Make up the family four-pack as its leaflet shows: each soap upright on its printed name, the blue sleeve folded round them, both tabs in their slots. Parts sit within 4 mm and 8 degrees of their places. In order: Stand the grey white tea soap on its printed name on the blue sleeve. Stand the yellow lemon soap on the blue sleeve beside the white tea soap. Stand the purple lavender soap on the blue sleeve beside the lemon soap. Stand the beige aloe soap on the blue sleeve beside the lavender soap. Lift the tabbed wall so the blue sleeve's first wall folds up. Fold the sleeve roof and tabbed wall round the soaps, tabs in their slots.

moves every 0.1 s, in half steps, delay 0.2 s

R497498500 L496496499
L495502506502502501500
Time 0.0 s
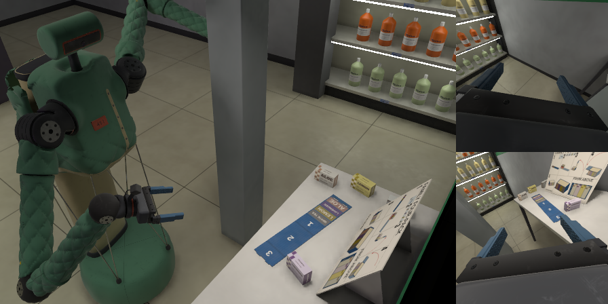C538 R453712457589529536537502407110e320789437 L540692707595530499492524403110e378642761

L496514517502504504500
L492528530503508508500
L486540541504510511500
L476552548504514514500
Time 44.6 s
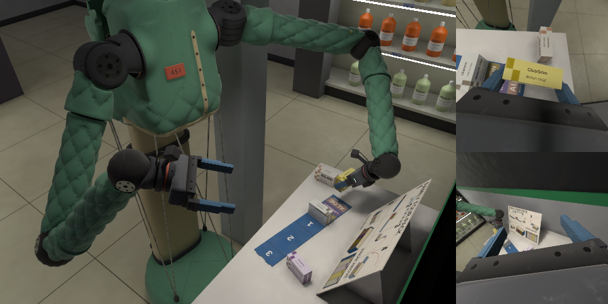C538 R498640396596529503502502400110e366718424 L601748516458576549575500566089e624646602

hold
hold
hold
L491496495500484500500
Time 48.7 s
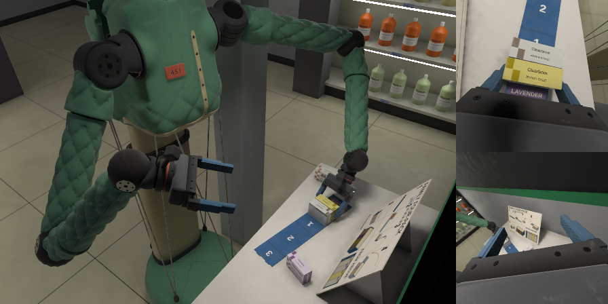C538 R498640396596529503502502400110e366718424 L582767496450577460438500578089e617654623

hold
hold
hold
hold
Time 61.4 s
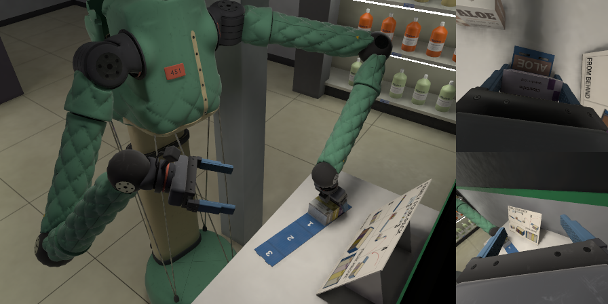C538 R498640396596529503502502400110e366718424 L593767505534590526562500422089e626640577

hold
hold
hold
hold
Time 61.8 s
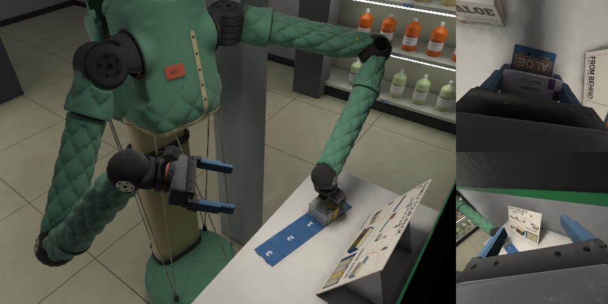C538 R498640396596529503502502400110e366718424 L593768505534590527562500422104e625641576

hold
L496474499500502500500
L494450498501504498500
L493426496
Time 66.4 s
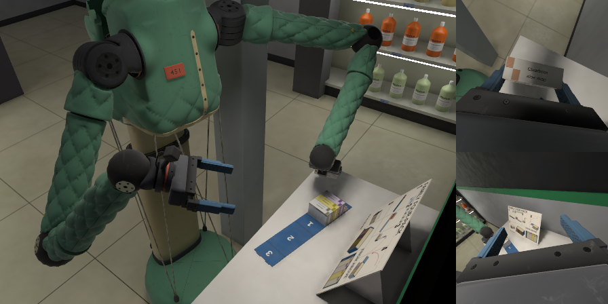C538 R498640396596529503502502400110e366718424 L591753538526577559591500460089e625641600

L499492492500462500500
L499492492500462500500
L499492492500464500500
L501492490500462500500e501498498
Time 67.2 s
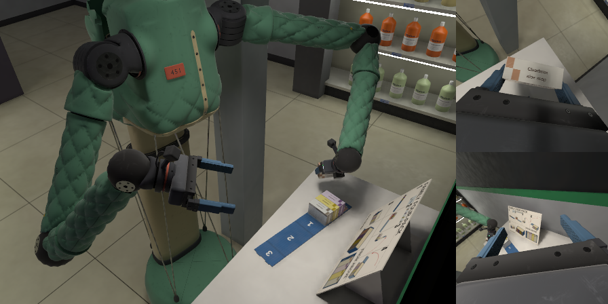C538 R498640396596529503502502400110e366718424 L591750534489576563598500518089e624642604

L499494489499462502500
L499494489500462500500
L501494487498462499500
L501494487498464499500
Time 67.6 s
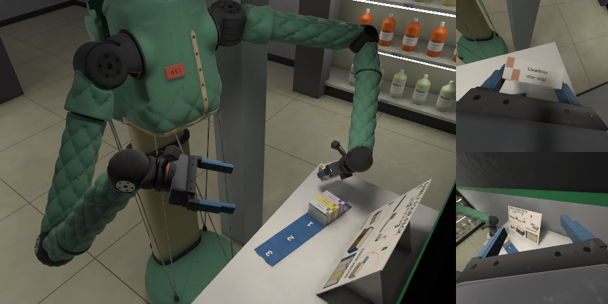C538 R498640396596529503502502400110e366718424 L592750532474576559591500541089e624643607

L501494487500464500500e499500507
L498496487500462500500e499500504
L501496487500464500500
L501496493500478500500
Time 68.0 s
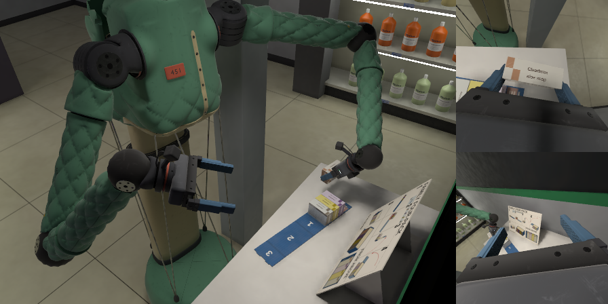C538 R498640396596529503502502400110e366718424 L592749528457577548575500567089e623643612

hold
hold
hold
hold
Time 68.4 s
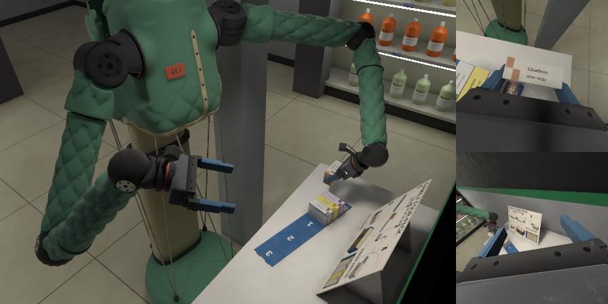C538 R498640396596529503502502400110e366718424 L592749527451577542565500576089e623642613

L496496499
hold
L496496499
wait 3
L498496496500484500500
L499496489500468500500
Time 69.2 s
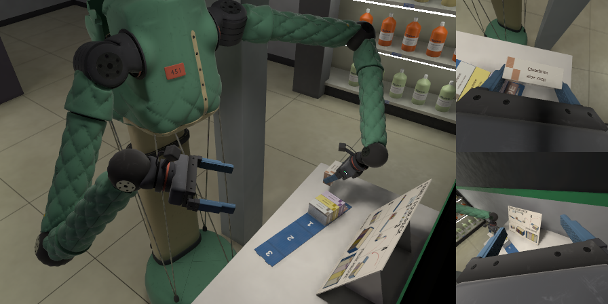C538 R498640396596529503502502400110e366718424 L592749527451577542565500576089e623643613

L502496486500462500500
L502496486498462499500
L503496484498462499500
L503496484500462500500
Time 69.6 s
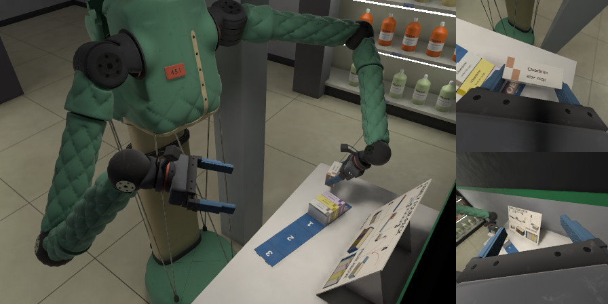C538 R498640396596529503502502400110e366718424 L593749524444577531548500588089e622643618

L502496483499462502500e498496511
L503496484499462502500
L503496484500462500500
L503498484500462500500
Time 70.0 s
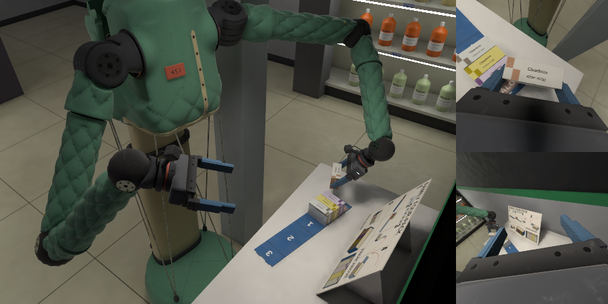C538 R498640396596529503502502400110e366718424 L594749521437577514521500598089e620642623

L503498484498462499500
L505498486498462499500
L506498484500462500500
L506498484500462500500
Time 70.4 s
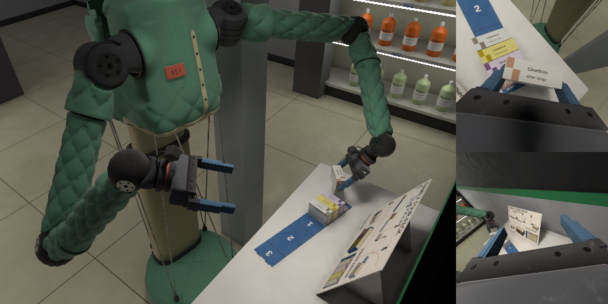C538 R498640396596529503502502400110e366718424 L595749517436577496494500600089e619641628

L506498484500462500500
L506498484498462499500
L506498484498464499500
L505498488500468500500
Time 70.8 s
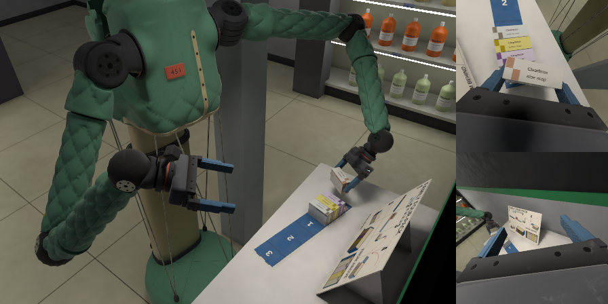C538 R498640396596529503502502400110e366718424 L597750514439577479466500594089e617641633

L506498490500470500500e500494503
L506498490500474500500
L504498490498480499500
L500498494500484500500
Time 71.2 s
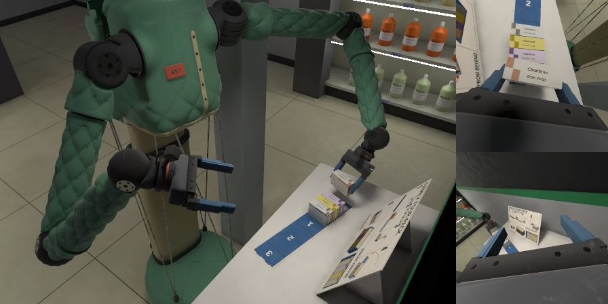C538 R498640396596529503502502400110e366718424 L599750511446577465446500584089e616639636

L498496499500490500500
hold
hold
hold
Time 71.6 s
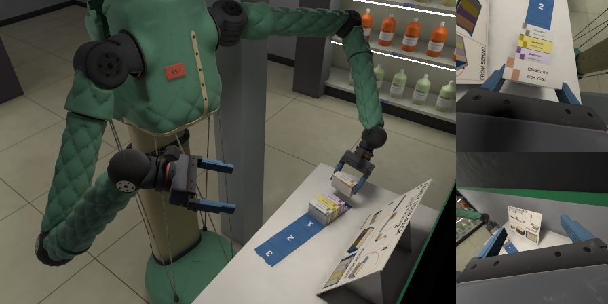C538 R498640396596529503502502400110e366718424 L599750510450577460438500578089e616639638

hold
L493518496
L488538492
L485550490
L486548488
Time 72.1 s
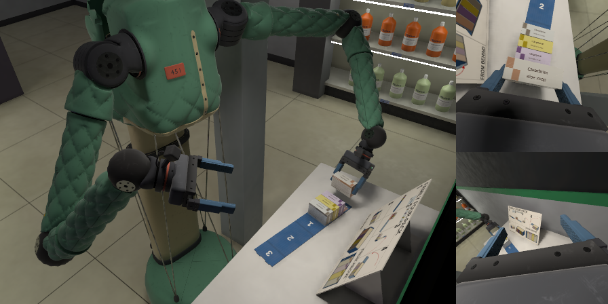C538 R498640396596529503502502400110e366718424 L599753510450577460438500578089e616641636

L487544491
L488534492
L493526496
L493516499
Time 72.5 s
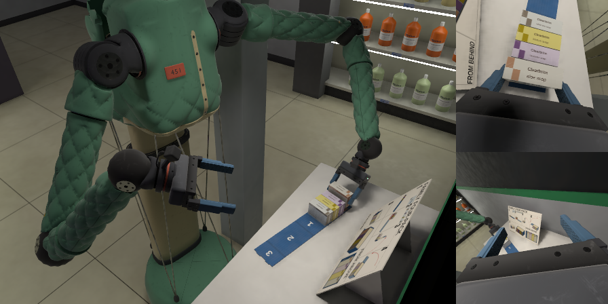C538 R498640396596529503502502400110e366718424 L596763507449576460438500578089e617647631

L496506499
L496500499500502500515
hold
L497498500500500500500
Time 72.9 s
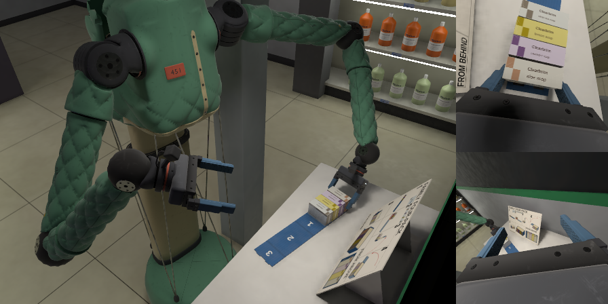C538 R498640396596529503502502400110e366718424 L596767507450577460438500578089e617648630

hold
hold
hold
R499498513496496499500 L502474501497498497500
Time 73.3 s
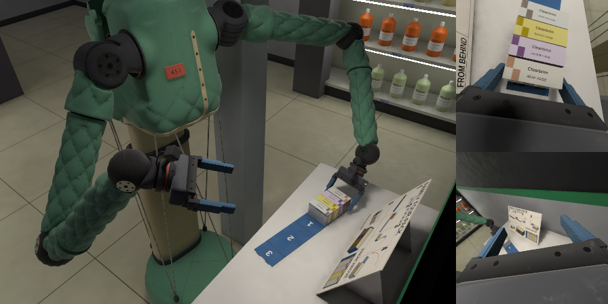C538 R498640396596529503502502400110e366718424 L596767507449576460438500579104e617648630

R503500524490490496500 L506450505494498495500e500476516
R507502535486484495500 L509428508491498495500e498464527
R509504542483480496500 L510420506491500495500
R512508550480476493500 L505424504490512494500
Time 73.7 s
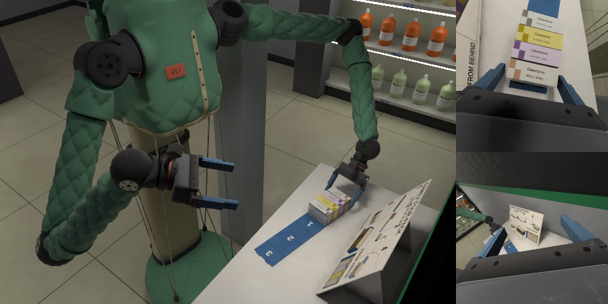C538 R499641400596527507509496400110e366718425 L597759508452576457437505578104e616643634

R512510553478474492500 L497436497488524492500
R512514553477474490500 L492448491488532489500
R511514555478472489500 L486456488488534489500
R510518556479472487500 L485460487489534491500
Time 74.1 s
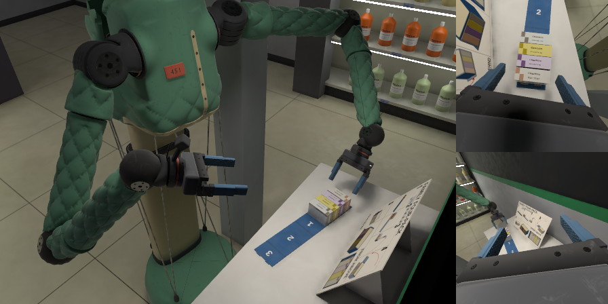C538 R503643412595524520525479406110e367720427 L598745507450576458450515585104e615638639

R510520559479472484500e522524524 L484462488488536492500
R510520562480472483500e526528528 L482466490490536494500
R509522563482472484500e525528529 L481468491490536494500
R507526565483472483500 L481470489488536492500
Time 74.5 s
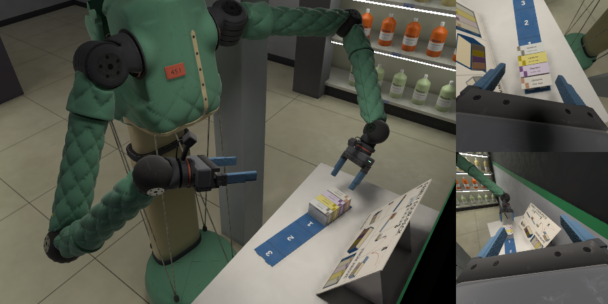C538 R506648424591519536540462417110e370725432 L595738505445575465474525593104e616638637

R507530565486472480500 L479472487488536492500
R506534569488474477500 L478474486491536492500
R507540575490474475500 L478474486490536494503e514502459
R506548582495474475500 L478476486490536494500
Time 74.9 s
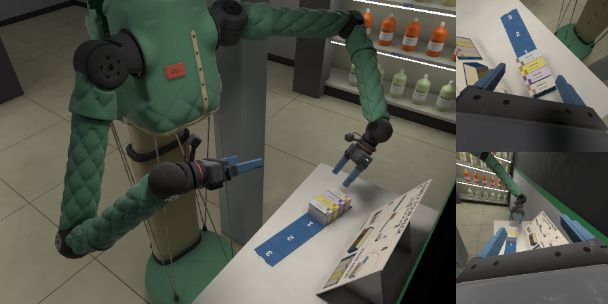C538 R508654438585511551549447431110e373731442 L591733502441576474501533594104e618639632

R504556583501474474500 L478478486490536494500
R503564585506478478500 L475482486490536494500
R500568582512482484500e507540604 L476482485490536494500
R497574577518486489500 L475482483490536494500
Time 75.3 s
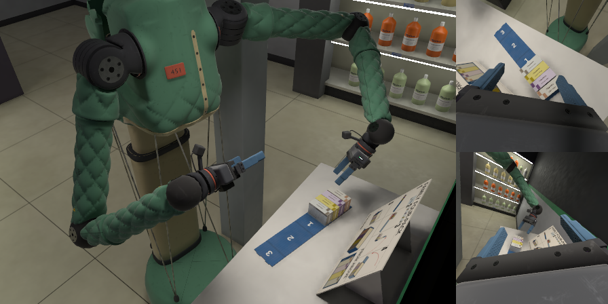C538 R510664453577499564550438439110e374738455 L588729500439577483523539589107e620638627

R495580573522488496500 L475484483490536494500
R492582564524492503500 L475486483490534494500
R490586560527494508500 L473490482490536494500
R488590553529498515500 L473492482490536494500e511504451
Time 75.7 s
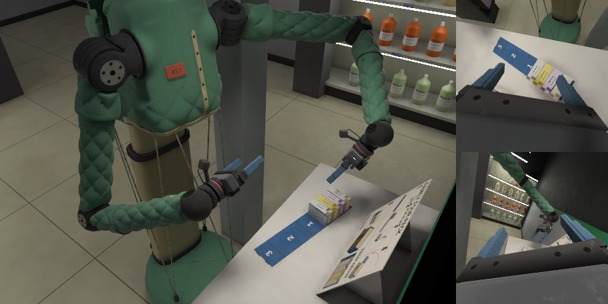C538 R510683470570483570552445435110e370746484 L582726496439579494550545574107e622640619

R487592552531498519500 L472492481490536494500
R486588543530498521500e465494568 L473494482490536494500
R487582536525500520500e470494556 L473496482491534495500
R492550522515500513500e484496528 L481498489495520496500
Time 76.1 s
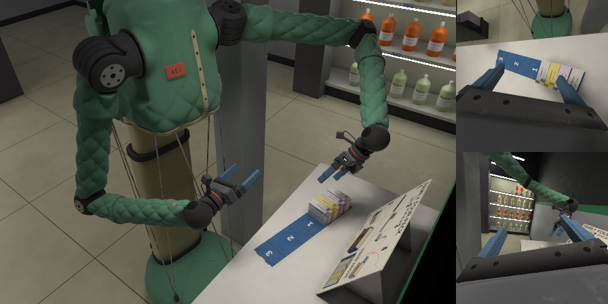C538 R508702481571477567559467426110e360745502 L577725492442582503569547555107e624641610

R495518509e498500506
Re507502492
L497496500500500500500
hold
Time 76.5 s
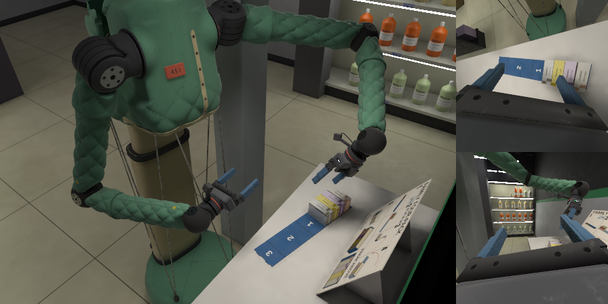C538 R507709484572476565560476424110e357744506 L575725491444583507575547547107e624642606

hold
R493496499
hold
R494496500
hold
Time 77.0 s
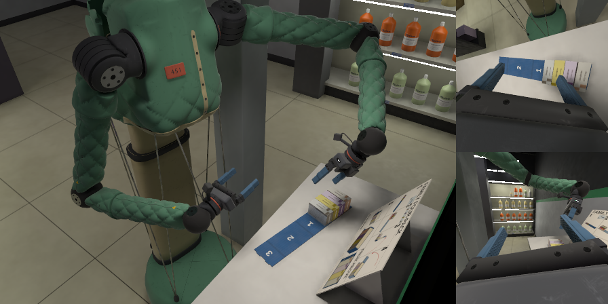C538 R507709484572476565560476424110e357744506 L575725491444583507575547547107e624642606

hold
hold
R492528509509500508500 L485500493495516496500
R487556521517500517500 L473502482491530492500
R484564521518500519500 L466502475489536491500
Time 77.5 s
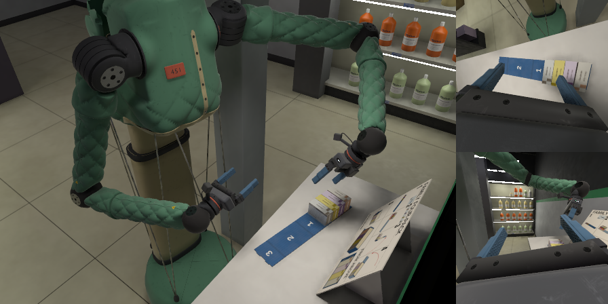C538 R507709484572476565560477424110e356744507 L575725491444583507575547546107e624642605

R484556515517502517500e484492528 L466504475489536491500
R487548512514502515500 L464506474491536492500
R489538509509500511500 L466508475489534491500
R493522505505500507500 L464512474489534491500
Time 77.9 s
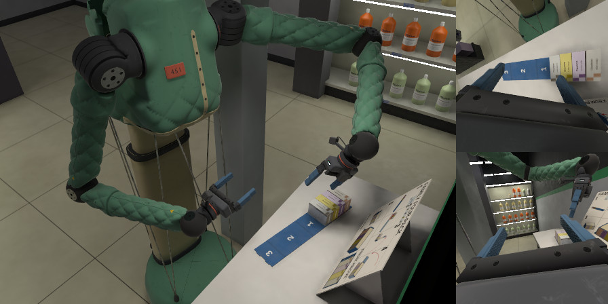C538 R504722488576478561562495422110e350741514 L569727486452587514587545521107e625644594

L463514473489536491500e500506436
L460516470488534489500
L457518468488534489500
L455522469488534489500
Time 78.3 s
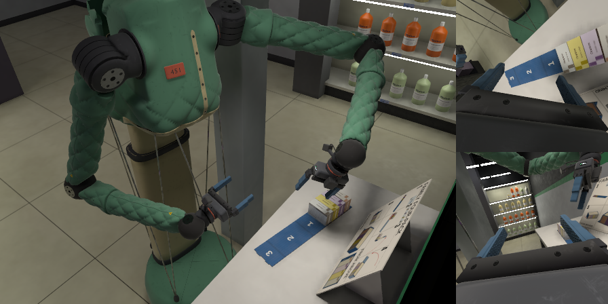C538 R504726489577479560562500421110e349741514 L561730480462591518592540495107e625646582

L455524466486534488500
L454526465486534488500
L451530462486534488500
L448534460486534488500e483516425
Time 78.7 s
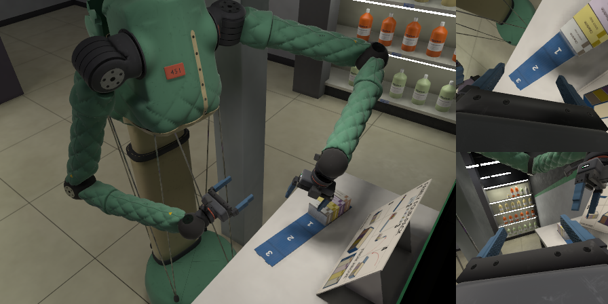C538 R503726489577479560562500421110e349741514 L554734474472594518590532472107e623648572

L448536460485532487503
L445538457485532487500
L443540459484530488500
L443542456484528488500
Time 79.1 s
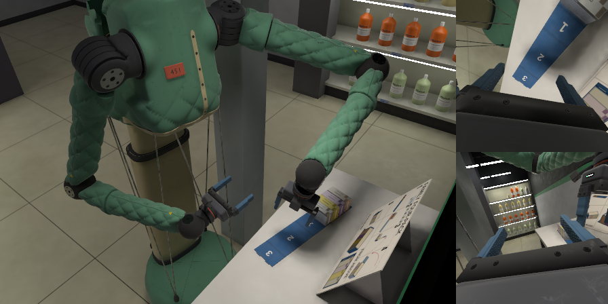C538 R503726489577479560562500421110e349741514 L542743465486598513581519445108e619654554

L446542461486526488500
L449540464491522489500e470524434
L455538469492518491500e470520440
L464532474492514493500
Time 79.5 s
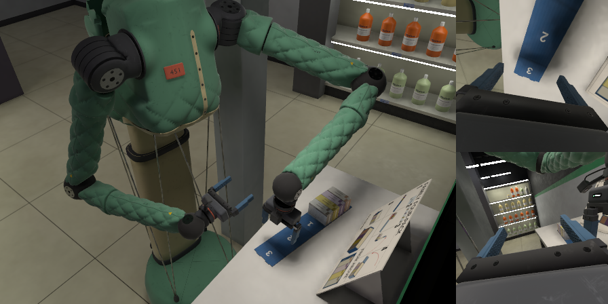C538 R503726489577479560562500421110e349741514 L531752456496600505569506428110e612660540

L469526481494512498500
L482514490496506499500
L494502498
hold
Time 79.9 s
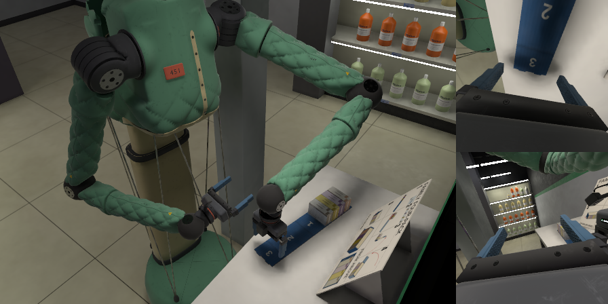C538 R503726488577479560562500421110e349741514 L524759451500600501562501422110e609663534

hold
R499498502
hold
hold
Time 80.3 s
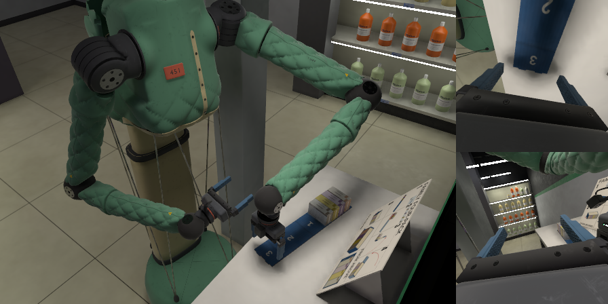C538 R503726489577479560562500421110e349741514 L523759450500600500562500421110e608663533

hold
hold
hold
R502498504 L502498504
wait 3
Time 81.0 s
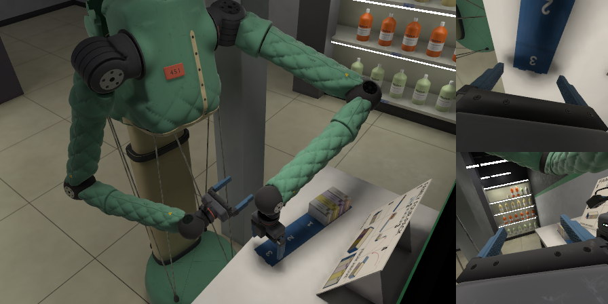C538 R504726489577479560562500421110e349741514 L524760450500600500562500422110e608663533

L499520502
L499542502
L500552503
L502546501
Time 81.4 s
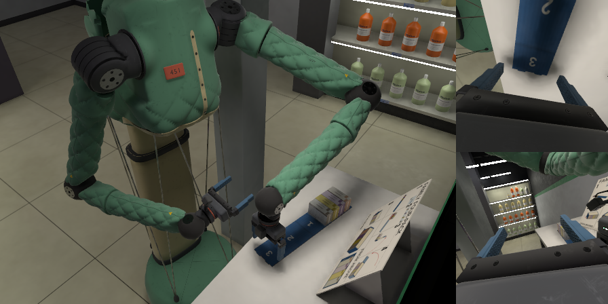C538 R504726489577479560562500421110e349741514 L524763450500600500562500421110e608664533

L500534503
L497522503
L499510502
hold
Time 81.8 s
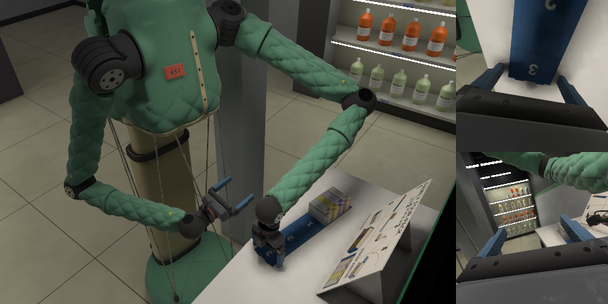C538 R504726489577479560562500421110e349741514 L524772450500600500562500422110e606669534

L499504502500500500470
hold
R499498502
R499498502 L500498500498500499507
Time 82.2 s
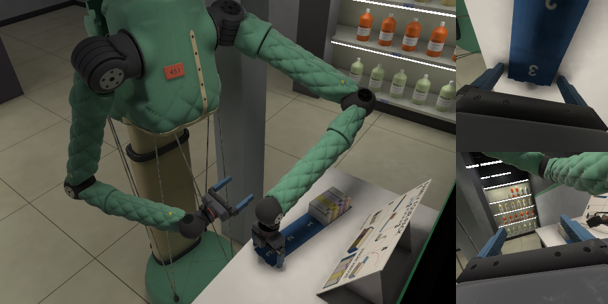C538 R504726489577479560562500421110e349741514 L524772451500600501562501421091e605670534

hold
hold
hold
hold
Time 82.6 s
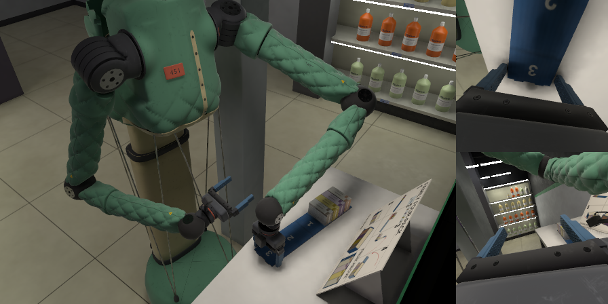C538 R504726489577479560562500421110e349741514 L524772450500600500562500422098e605670534

L499498502500500500484
hold
hold
hold
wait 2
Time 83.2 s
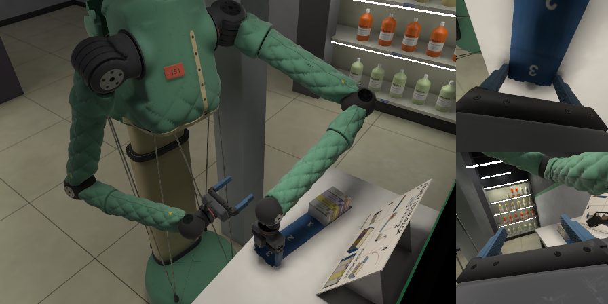C538 R503726489577479560562500421110e349741514 L524772450500600500562500422091e605670534

hold
L499480502493500508500
L499460502487500515500
L502446504483500520500
L505440507482500521500
L508438509482500524500
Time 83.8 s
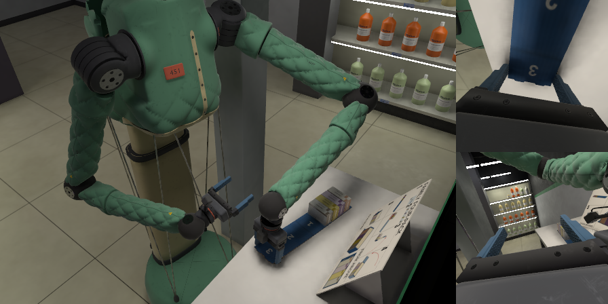C538 R503726489577479560562500421110e349741514 L524765451491599493562500421091e609668541

L512436511480500525500
L515432513479500524500e531476583
R500498500 L518430516478500526500e529474586
L521430518478500528500e525476593
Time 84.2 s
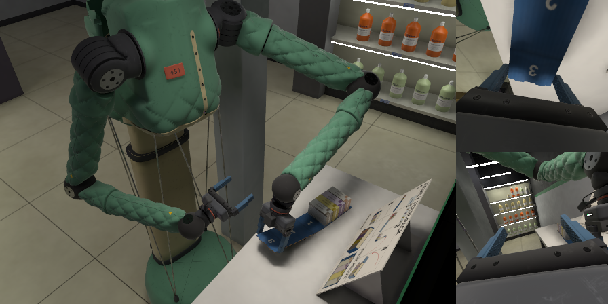C538 R504726489577479560562500421110e349741514 L526754452476595481562500421091e614666553

R500500500 L524430521477500530500e522476599
R504500501 L529430525477500530500
R514498499 L532434528477500530500
R533498492 L535438530475500531500
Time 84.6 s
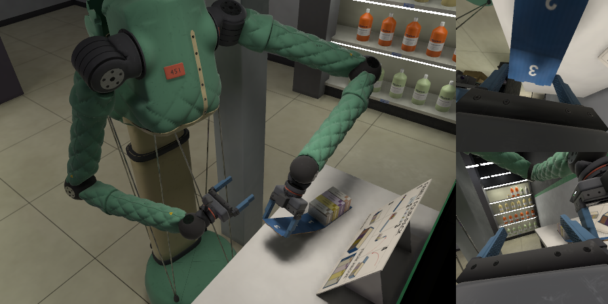C538 R504727489577479560562500421110e350741514 L532738457455582465562500421091e621659578

R553498485 L538440533475500531500
R570500481 L542444534477498530500
R585500479 L544448535477498530500
R593500478 L545454537478498528500
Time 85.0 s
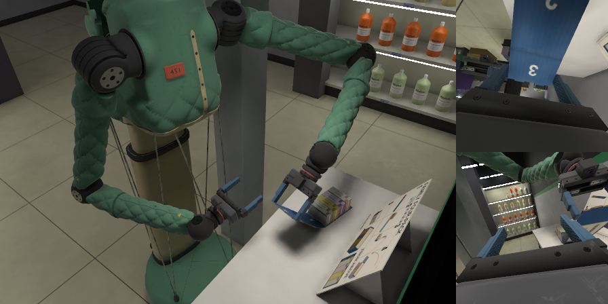C538 R513727487577479561562500422110e356744511 L539727462440565454561500421091e621657595

R598498476e605522467 L547458538478498528500
R599498478e608518470 L547462538479498527500
R595500476 L542468537480500525500
R589500477 L541474535482500524500
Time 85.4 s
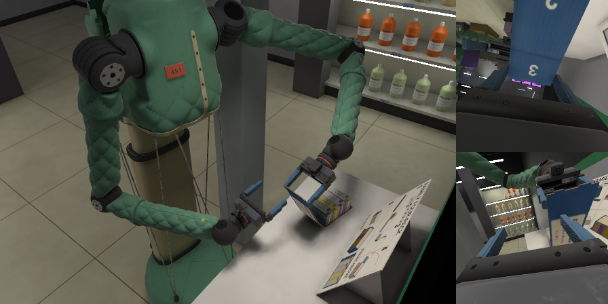C538 R536727482577479561562500422110e380750503 L550717471428540444562500421091e616661620

R579498479 L539478534482500524500
R563498486 L535482530484498521500
R547498488 L532486528486498517500e473532534
R524498494 L517492517491498511500
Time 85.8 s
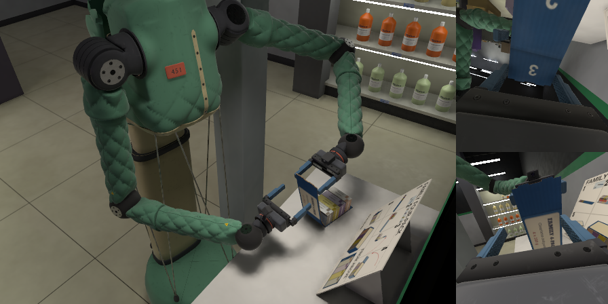C538 R552727478576479561562500422110e394751498 L558713477423522440561500421091e611665629

hold
hold
hold
hold
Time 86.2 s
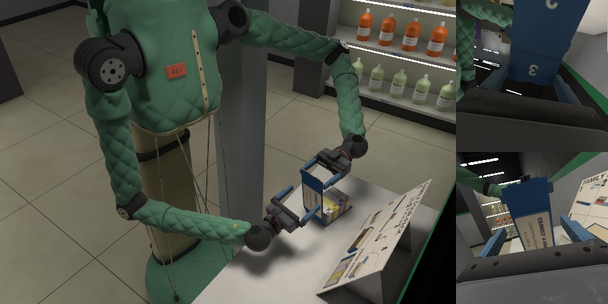C538 R557727476577479561562500422110e400751495 L561712480422514439562500421091e608669634

L499498502
hold
hold
hold
